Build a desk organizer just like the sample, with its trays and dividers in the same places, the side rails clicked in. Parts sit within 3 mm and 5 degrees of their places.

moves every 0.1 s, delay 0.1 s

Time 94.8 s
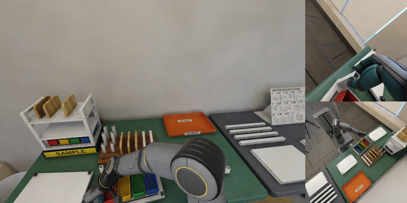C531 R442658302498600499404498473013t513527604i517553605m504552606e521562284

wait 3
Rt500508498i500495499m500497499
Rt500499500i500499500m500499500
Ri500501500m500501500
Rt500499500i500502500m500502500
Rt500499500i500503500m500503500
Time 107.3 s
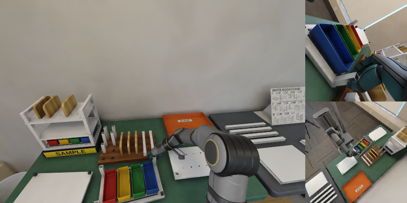C531 R501658355484596523404489475021t512522605i517555606m503556606e542566293

hold
R501497500
R500489501t500501500
R497480503
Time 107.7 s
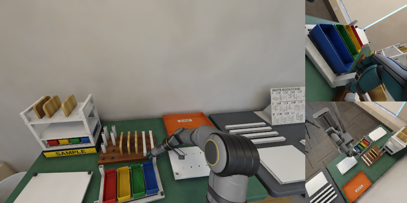C531 R501658355484596523404489475028t512519605i517560606m503559605e542566293

R491471507498500499500
R482468512497501498500
R471468518495502497500
R463471522493503496500
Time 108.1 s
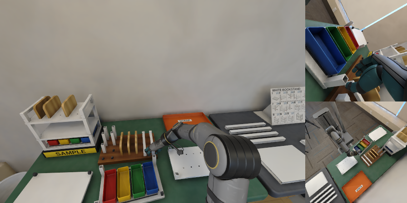C531 R498650357485596522403490476027t512519605i517560606m503559605e541565291

R461476523493504496500m501500500
R466481519494503496500
R478488513
hold
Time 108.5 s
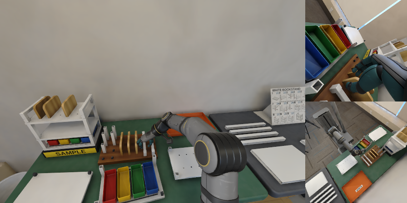C531 R488643363490598516402493480027t512520605i517560606m504559605e537566294

R496498503
R499499501
hold
hold
B500503500
